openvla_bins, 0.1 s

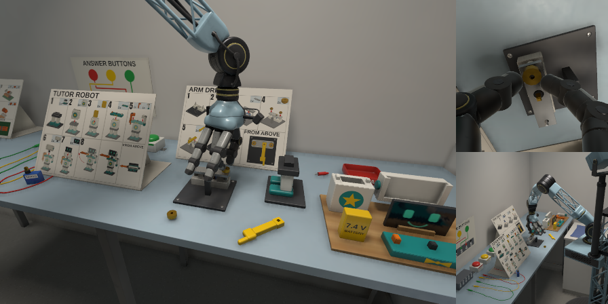R -6 25 617, -2 93 38, -53 31 -79, 20, tips 0 -23 176, 30 124 157, 0 20 178, -30 123 158. Base. Camera 369, 0 -91 -41

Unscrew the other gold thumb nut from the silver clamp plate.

128 132 130 128 128 128 8 128 131 126 128 127 129 128 122 125 128 126 128 128 128 128
